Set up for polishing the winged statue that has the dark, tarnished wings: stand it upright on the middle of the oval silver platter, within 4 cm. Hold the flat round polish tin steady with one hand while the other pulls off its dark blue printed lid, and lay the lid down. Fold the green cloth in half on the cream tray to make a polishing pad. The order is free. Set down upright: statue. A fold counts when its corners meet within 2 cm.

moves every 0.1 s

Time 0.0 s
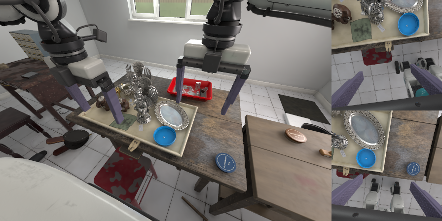C544 R527563318500600500592500462128e581506266 L449569314500600500592500461128e382501280

hold
R502503499501499500500
R506508498502498500500
R514516495503497499500
R520523492505495499500
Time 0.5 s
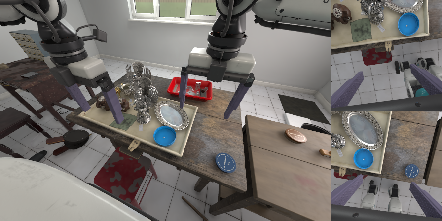C544 R530567317501600503593500464128e585507265 L449569314500600500592500461128e383501280

R526530491507493499500
R531536489508492498500
R533539488508491498500
R533539488508491498500
R534539488509492498500
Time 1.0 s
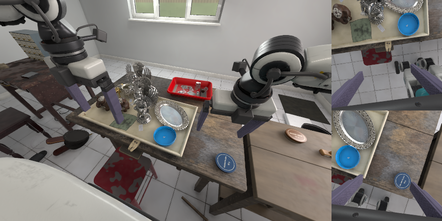C544 R548588310502598520598502481128e606516254 L449569314500600500592500461128e382501280

R533538487509491498500e533519470
R532539487508491498500e529518469
R530539488508492498500
R526538490507493499500
R520535492505495499500
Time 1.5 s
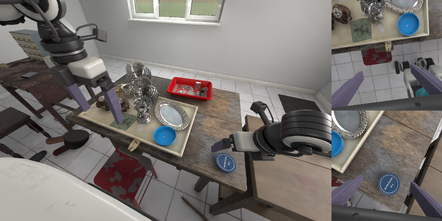C544 R564610304500594535600501497128e622528237 L449569314500600500592500461128e382501280

R513529495503497499500
R506522497
R503513499
R501505500500500500500
hold
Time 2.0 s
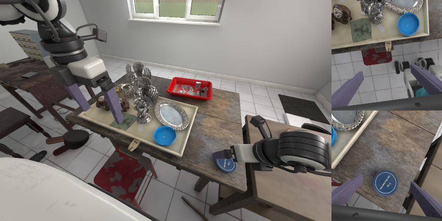C544 R567618303500593537600500499128e624533234 L449569314500600500592500461128e383500280

hold
R500500500500500500484
R500504501
R500508501
R500514502
R500519503
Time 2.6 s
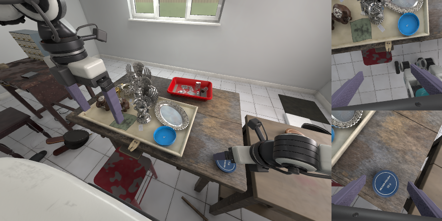C544 R567623304500593537600500499112e624535235 L449569314500600500592500461128e383500280

R499521502
R499521502
R499518501 L503502501501501498500
R500513500 L507505502503503497500
R500508500 L511508504505505494500
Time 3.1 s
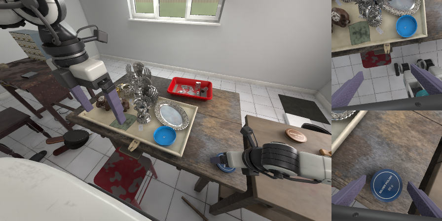C544 R567632304500593537600500499112e622541237 L451570315503600503591498458128e382502280

R500505500500500500460 L516511505506506492500
R500502501500500500460 L521514506507508489500
R500500500500500500460 L524516507509510488500
R500500500 L524516508510510487500
R500500500501500500460 L525516507510509487500
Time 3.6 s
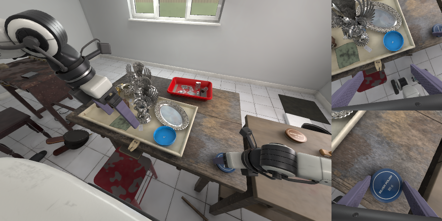C544 R567633304500593537600500499086e622542237 L464578319527595516581487442128e376516281

R500500500500500500460 L525516507509509487500
R500500500500500500490 L525516507509510487500
R500500501500500500490 L525515506510510487500
R500499500500500500490e499496502 L525514506510510487500e498538500
R499496501 L525514506510510488500e499543493
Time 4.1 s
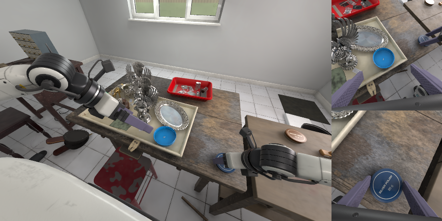C544 R567633304500593537600500499086e622542238 L477587322550583524565481427128e372540282

R499492503 L528519506511511486500e504568489
R498486505 L528515506510510486500
R497479507 L527512506509509487480
R494473512 L530511504510509487500
R492469518 L534509503510508486500e508521498
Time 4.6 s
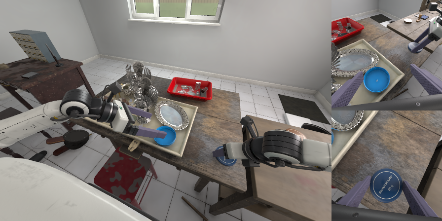C544 R565622309500593537600500499086e621537240 L493594325575561526544483412120e375566277

R490467524 L537506503510508486500e508505510
R488467527 L540503503510507487500e509498520
R487466530 L543501502510506487500e514503524
R487465531 L544501502510507486500e519510524
R488468528501500500500 L544501501510507486500e523513524
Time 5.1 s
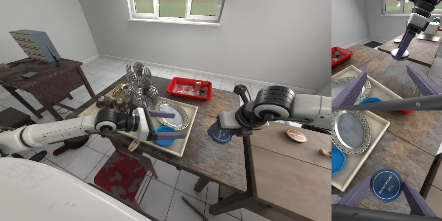C544 R558604325500593537600500499086e614527249 L517596326591534524528491404108e382570286

R489473524 L543501501509507486500e526515523
R493480517 L539503501508506488500e527515521
R495487511 L533506502507504491500e526514517
R498494505 L525507501505503494500
L516507501502502497500
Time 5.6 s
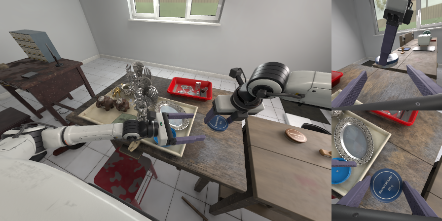C544 R555596331500593537600500499086e608523254 L535598326597515518518500402108e396578297

R500499500 L508504501
L502502501500500500500
hold
hold
L504500501
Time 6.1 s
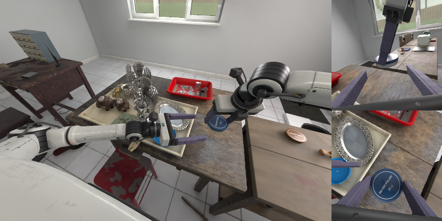C544 R555596331500593538600500499086e609523254 L537599326597514518518500402108e398579298

L509501501
L515502503
L520503504
L524503505
L527503505e525511508
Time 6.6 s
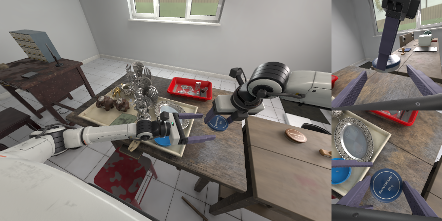C544 R555596331500593538600500499086e609523254 L547600328597514518518500402108e407584300

L525503504e524509507
L522503504e521508505
L516503503e517506503
L511502503e511504501
L506500502e506502500
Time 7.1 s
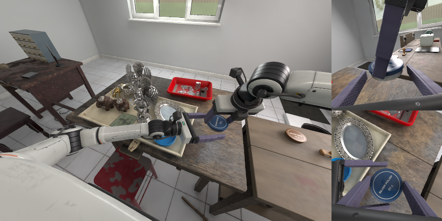C544 R555596331500593538600500499086e608524254 L557601330597514518518500402108e417588303

L502500500e502501500
Le500501500
L499500500500500500460
L500500500500500500460
L500500500500500500460
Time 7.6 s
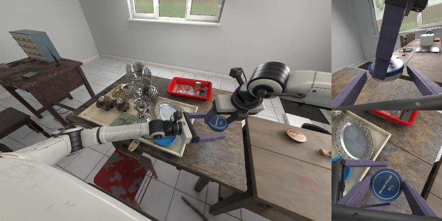C544 R555596331500593538600500499086e609523254 L557601330597514518518500402108e418588303

hold
hold
L500500499500500500460
L500500500500500500490
L500500500500500500490
L500500501500500500490
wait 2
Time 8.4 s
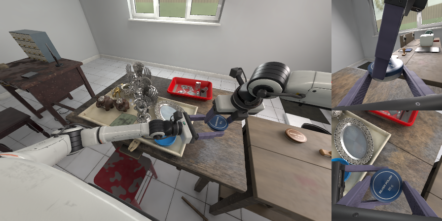C544 R555596331500593538600500499086e609523254 L557601330597514517518500402081e418588303

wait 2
R500499500
R500497500
R500494500
R500491500
R503488500
R509487501499499500500 L500499499
